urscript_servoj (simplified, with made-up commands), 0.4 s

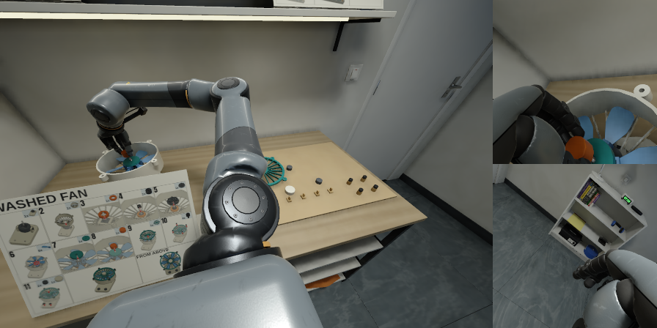R joints -67 102 85 144 84 -67 57, 436 -267 267, -1 0 -100, 100 1 -1, 96, tips 17 -13 122, 29 106 123, 6 107 125, -18 107 121. L joints 79 92 110 83 -89 -53 -25, -250 692 191, 1 2 -100, 73 -68 0, 23, tips 17 -26 124, 25 -66 125, 6 -66 125, -14 -43 56. Torso joints 587. Base. Head 76 40. Camera 71 83 552, 19 75 -64, 97 -24 0
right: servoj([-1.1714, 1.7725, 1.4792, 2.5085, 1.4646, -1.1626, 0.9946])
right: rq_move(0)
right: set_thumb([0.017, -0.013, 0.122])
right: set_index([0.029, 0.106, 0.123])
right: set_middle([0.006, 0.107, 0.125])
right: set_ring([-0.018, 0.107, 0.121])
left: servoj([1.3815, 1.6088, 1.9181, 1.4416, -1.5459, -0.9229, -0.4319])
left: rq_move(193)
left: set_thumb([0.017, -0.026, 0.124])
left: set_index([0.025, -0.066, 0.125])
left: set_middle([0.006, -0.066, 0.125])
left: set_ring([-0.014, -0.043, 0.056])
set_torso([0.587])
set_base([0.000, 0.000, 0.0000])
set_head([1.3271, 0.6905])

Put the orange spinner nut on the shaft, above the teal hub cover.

right: set_index([0.029, 0.106, 0.124])
left: servoj([1.3896, 1.5873, 1.9366, 1.4767, -1.5208, -0.8695, -0.4615])
left: rq_move(232)
left: set_thumb([0.018, -0.040, 0.120])
left: set_index([0.024, -0.059, 0.123])
left: set_middle([0.006, -0.060, 0.123])
left: set_ring([-0.013, -0.043, 0.056])
